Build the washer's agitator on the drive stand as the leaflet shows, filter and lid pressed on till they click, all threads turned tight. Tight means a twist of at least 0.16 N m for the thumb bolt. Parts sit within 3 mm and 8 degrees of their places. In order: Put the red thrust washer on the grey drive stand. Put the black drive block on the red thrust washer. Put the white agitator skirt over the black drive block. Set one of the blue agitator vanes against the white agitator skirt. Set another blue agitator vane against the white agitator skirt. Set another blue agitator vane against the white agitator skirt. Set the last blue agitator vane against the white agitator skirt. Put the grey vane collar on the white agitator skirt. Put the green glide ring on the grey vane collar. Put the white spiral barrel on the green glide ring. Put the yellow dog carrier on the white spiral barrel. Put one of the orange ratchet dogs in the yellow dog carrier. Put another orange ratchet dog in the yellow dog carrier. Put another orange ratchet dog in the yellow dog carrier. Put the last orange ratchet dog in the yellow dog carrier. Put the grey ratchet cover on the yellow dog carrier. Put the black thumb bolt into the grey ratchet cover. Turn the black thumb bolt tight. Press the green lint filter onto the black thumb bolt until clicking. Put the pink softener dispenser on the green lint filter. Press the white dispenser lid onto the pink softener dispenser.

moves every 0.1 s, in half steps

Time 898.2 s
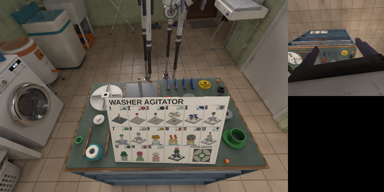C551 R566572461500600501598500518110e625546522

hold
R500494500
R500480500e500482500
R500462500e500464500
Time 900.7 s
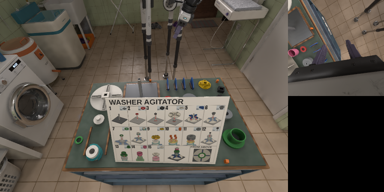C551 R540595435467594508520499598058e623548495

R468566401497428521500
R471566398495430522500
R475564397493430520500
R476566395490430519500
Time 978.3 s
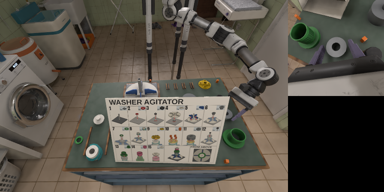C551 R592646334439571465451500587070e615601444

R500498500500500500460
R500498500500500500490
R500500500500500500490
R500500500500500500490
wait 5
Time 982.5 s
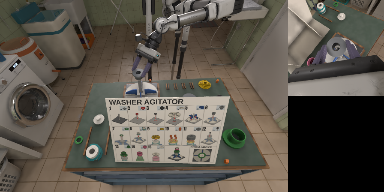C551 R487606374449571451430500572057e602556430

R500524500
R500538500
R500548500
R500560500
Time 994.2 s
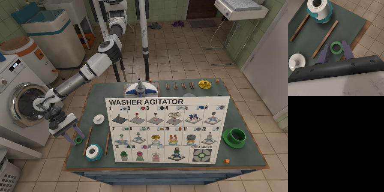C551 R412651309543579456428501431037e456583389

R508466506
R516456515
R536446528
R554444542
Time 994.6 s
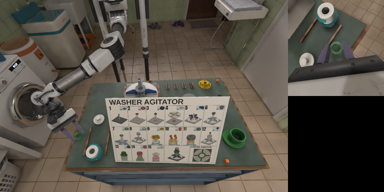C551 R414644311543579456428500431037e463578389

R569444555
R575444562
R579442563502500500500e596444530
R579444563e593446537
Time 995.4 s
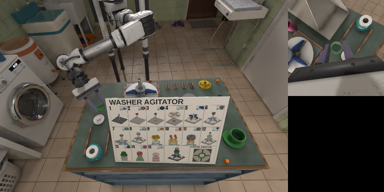C551 R444621335542579455428500431037e501559403

R583454568
R585458568
R585464568
R585468570
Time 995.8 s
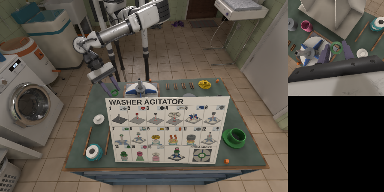C551 R461612349543579456428500431037e517552418

R587476571
R587486571
R585500570
R579510563
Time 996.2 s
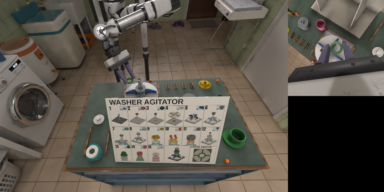C551 R480608365542579456428500431037e531550438

R559514547
R539512532
R518508514
R507504504
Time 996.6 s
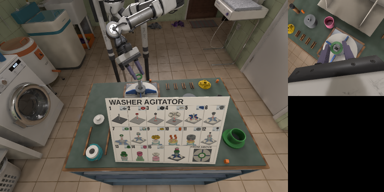C551 R489610372542579456428500431037e537552450

hold
hold
R500502500
R500508502
R500516502
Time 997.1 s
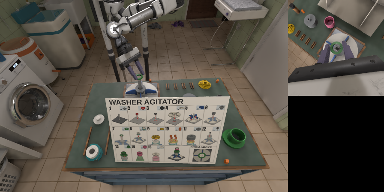C551 R489611373543579456428500431037e537552450

R500526500
R500536500
R500548500
R500558500
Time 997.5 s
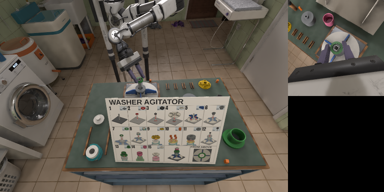C551 R489618373542579456428500431037e538555448

R500564500
R500558500
R500546500
R500528500
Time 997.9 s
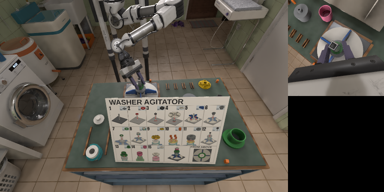C551 R489629373542579456428500431037e538561445

R500516500
hold
hold
hold
R502500500500498500512
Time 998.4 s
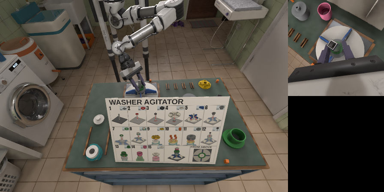C551 R489631373542579456428500431037e538562445

hold
hold
hold
R500500500
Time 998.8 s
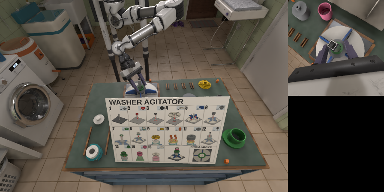C551 R489631373543579456428500430049e538562445

hold
R498498500
R495492505
R490482511
R480468519
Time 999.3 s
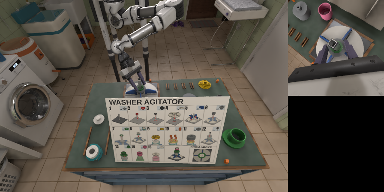C551 R488630374543579456428500430049e538561445

R469458524
R448458523
R429468513500500500529
R412484495
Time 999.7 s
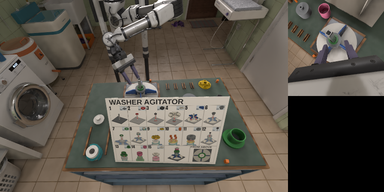C551 R481622378543579456428500430049e535558439

R407496471
R418504442
R435508419
R452512403
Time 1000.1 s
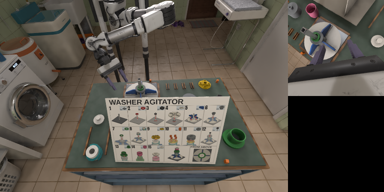C551 R462622368543579457429501430074e522559420

R462516394
R465518391
R465518391
R461518392
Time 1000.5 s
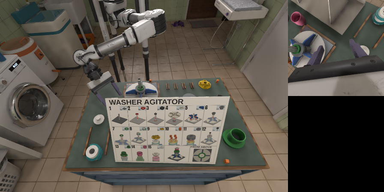C551 R454626346543579457429501430078e510562408

R455520394
R450520397
R447520400
R443520401
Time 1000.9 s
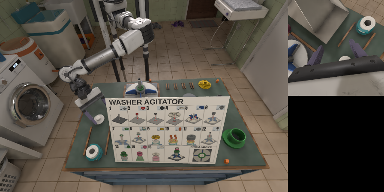C551 R444630325544579457429501430078e494567398

R441522403
R440522408
R443520417
R455514435
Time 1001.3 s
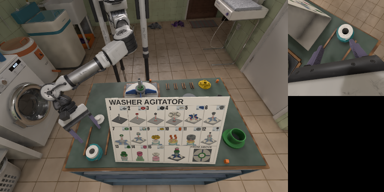C551 R432634307544579457429501430078e474573391

R471508456
R488504478
R498502492
hold
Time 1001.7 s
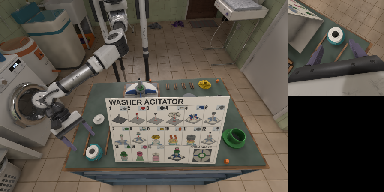C551 R428635301544579457429501430078e466575389

hold
R505506495
R508516490500502500500
R516530482
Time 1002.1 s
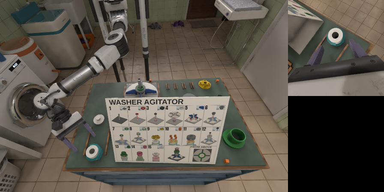C551 R429636300543579456428501431078e466576389

R521540476
R526546473
R526548473
R523542476
